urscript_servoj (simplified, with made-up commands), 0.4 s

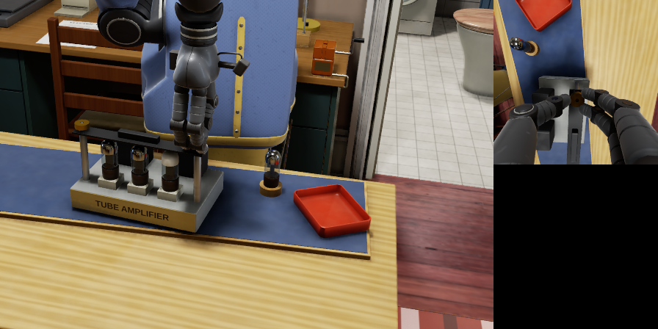R joints 157 6 -146 109 -28 51 -155, 678 -21 191, 0 0 -100, 96 -29 0, 15, tips 0 -20 176, 15 19 178, -15 16 177. Torso joints 452. Camera 1725 33 725, -87 3 -49, 1 100 5
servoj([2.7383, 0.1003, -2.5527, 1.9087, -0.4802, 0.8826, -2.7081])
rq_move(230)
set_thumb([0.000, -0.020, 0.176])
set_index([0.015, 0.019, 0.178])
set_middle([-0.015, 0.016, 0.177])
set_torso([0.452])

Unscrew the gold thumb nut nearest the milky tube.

servoj([2.7426, 0.0974, -2.5597, 1.9112, -0.4659, 0.8823, -2.8767])
rq_move(214)
set_thumb([0.000, -0.024, 0.176])
set_index([0.015, 0.022, 0.178])
set_middle([-0.015, 0.021, 0.177])
